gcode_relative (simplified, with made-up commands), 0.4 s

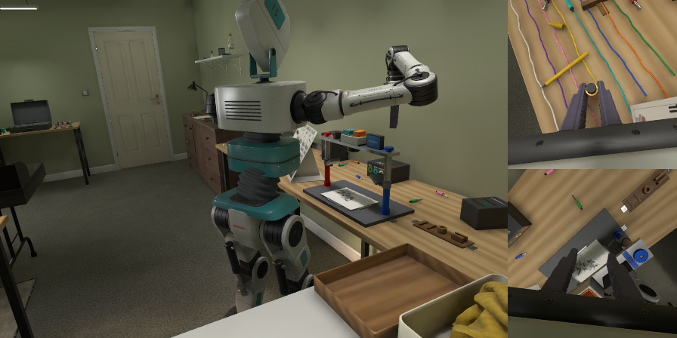R 370 -400 336, 0 0 -100, -98 -20 0, 54. L 709 472 49, 43 39 -81, 67 -75 0, 18. Base. Camera -952 -764 576, 74 61 -29, 62 -78 -7

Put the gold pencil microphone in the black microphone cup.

T2 G91 G1 X-19.4 Y-38.8 Z69.0 A-0.3 B1.0 C-5.2 S0.0
